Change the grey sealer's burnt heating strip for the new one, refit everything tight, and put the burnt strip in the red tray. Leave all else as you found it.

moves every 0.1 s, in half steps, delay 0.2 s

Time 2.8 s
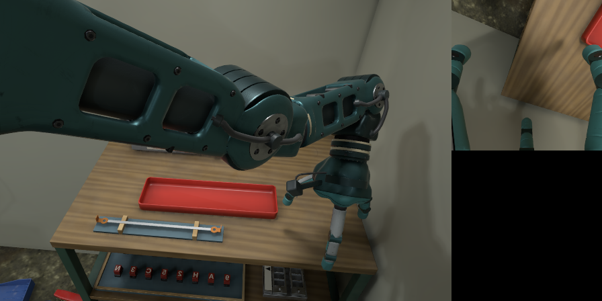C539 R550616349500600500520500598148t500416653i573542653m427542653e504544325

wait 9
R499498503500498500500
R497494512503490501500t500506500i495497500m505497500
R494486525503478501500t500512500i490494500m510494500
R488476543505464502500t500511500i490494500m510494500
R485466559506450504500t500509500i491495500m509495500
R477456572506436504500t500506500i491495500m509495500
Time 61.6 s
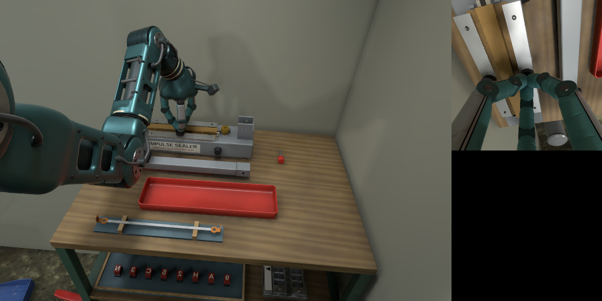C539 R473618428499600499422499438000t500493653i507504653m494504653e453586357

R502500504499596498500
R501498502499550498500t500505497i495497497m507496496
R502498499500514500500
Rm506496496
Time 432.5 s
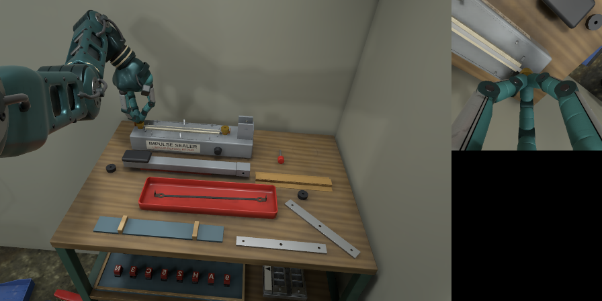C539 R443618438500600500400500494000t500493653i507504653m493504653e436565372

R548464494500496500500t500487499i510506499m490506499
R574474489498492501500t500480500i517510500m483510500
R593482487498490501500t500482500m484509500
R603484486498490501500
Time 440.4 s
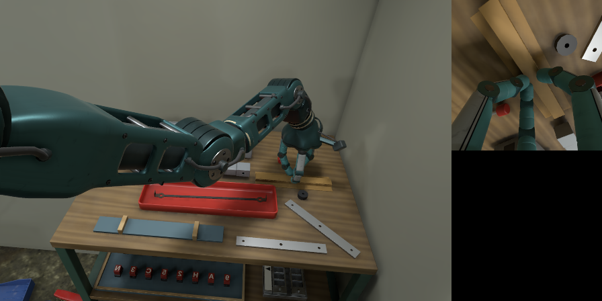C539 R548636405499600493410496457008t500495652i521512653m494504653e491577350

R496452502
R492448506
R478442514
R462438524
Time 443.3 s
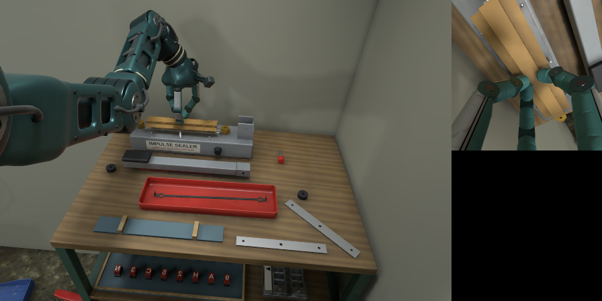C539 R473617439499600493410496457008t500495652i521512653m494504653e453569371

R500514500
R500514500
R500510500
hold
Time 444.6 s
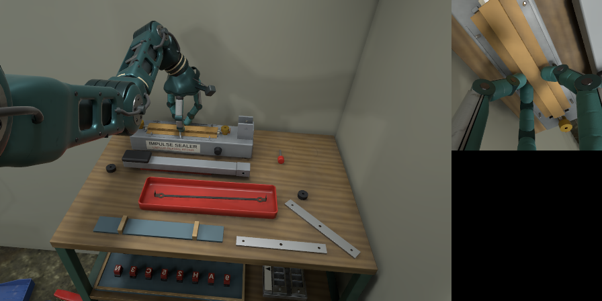C539 R474623439498600493410496457016t500490652i526515652m492505652e453570370

hold
R501478497t500489500i493496500m490506500
R506456495t500483500i498499500m485508500
R525452487500504500500t500484500m486508500
R546464475500510500500i502501500
R570472462500516500500
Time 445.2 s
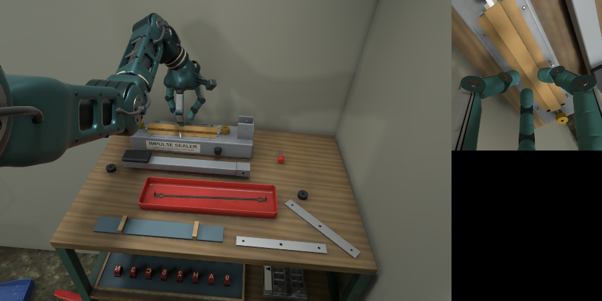C539 R475617439498600493410496457029t500478652i522513652m482510652e454570370

R588478452500520500500
R594480445500520500500
R593482443497520499500
R592486441497520499500
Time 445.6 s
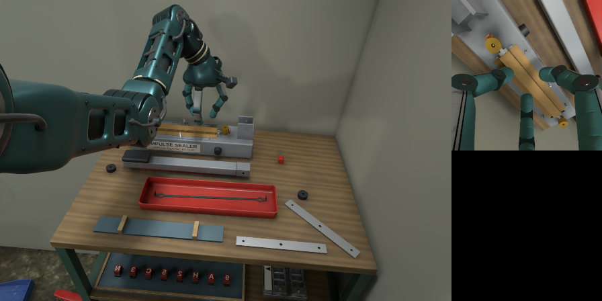C539 R490611430498600494405496468039t500472652i524514652m476514652e461573367

R590490437500522500500
R589494436500522500500
R589494434499522498500
R588498432497522499500
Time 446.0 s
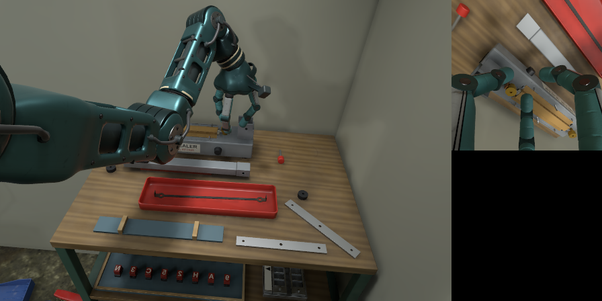C539 R509608417497600495402496483039t500472652i524514652m476514652e471577362

R585500431498520501500
R584500429500520500500
R583502427499522498500
R580504424499522498500
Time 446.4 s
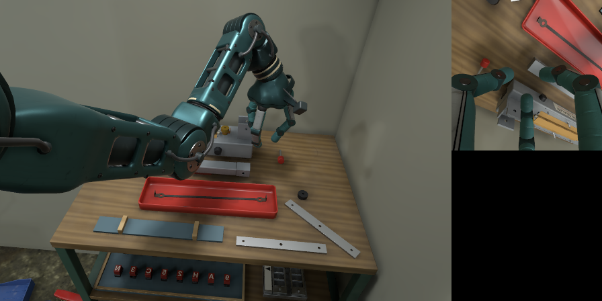C539 R527608403496600495400496498039t500472652i524514652m476514652e480579356

R579506423500522500500
R577508422500522500500
R577510422499522498500
R570512422499520498500
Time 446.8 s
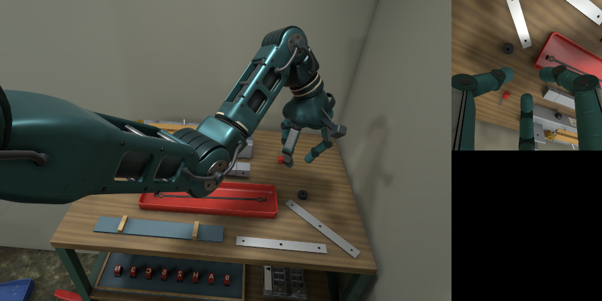C539 R544609387495600495401496514039t500472652i524514652m476514652e489580348

R564512427500520500500
R549510443500516500500
R533506461499510498500
R518502481
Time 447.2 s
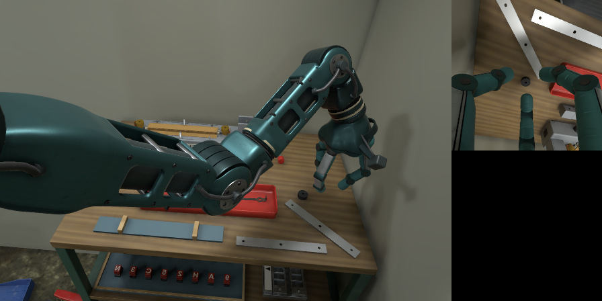C539 R558612371494600496404496529039t500472652i524514652m476514652e497580340

hold
hold
R498500501
hold
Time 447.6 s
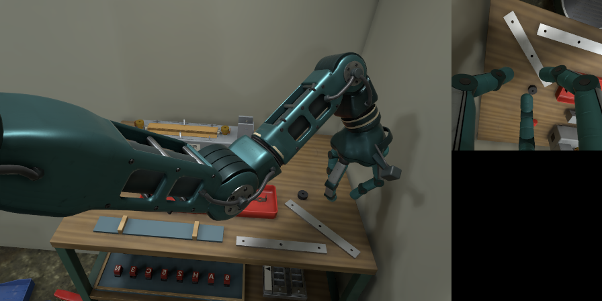C539 R561612367495600496405496532039t500472652i524514652m476514652e500580338

R498510501e501508502
R498526501e501524502
R500544500e500538500
R500552500e499544498
R500546500e500542500
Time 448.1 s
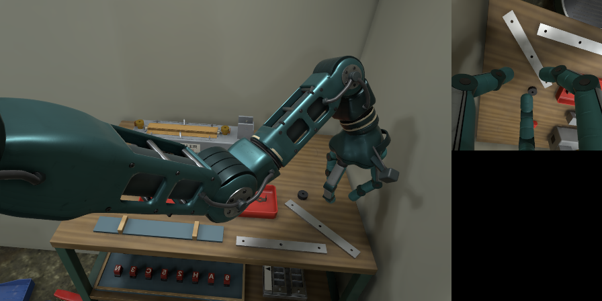C539 R561615367495600496405497532039t500472652i524514652m476514652e499582338

R500540500e500540500
R500534500e503538501
R500524500e503534503
hold
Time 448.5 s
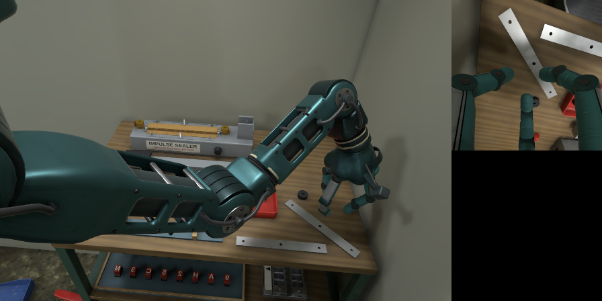C539 R561625367495600496405497532039t500472652i524514652m476514652e499591337

R500500500
hold
hold
hold
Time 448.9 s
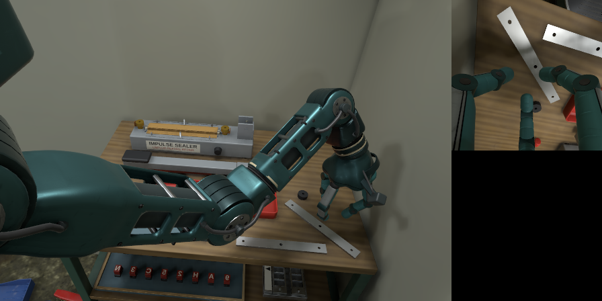C539 R561627367495600496405497532039t500472652i524514652m476514652e500596338

Rt500505502i502501500m504497501
hold
Rt500505502
Rt500507501m504497501
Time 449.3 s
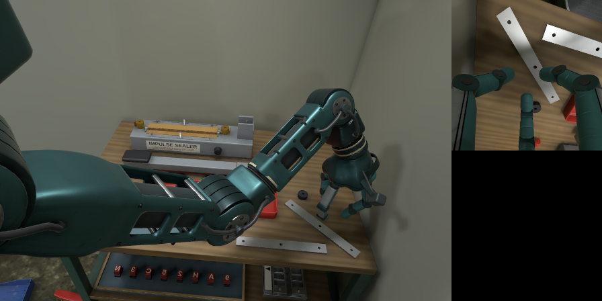C539 R561628367495600496405497532037t500474653i525514652m478513653e499596338

Rt500508500m504497501
Rt500510498m504497501
Rt500508498m505497500
Rm506496499
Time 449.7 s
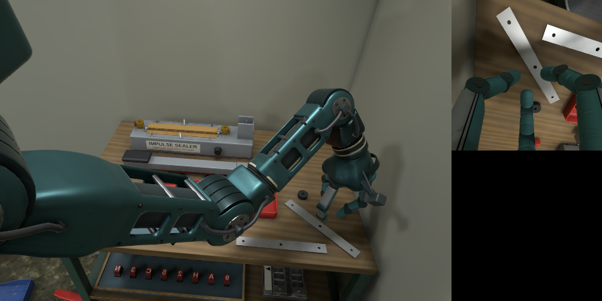C539 R561628367495600496405497532028t500483655i526515653m482510654e499596338

Rm507496498
hold
hold
R499516498498502501500
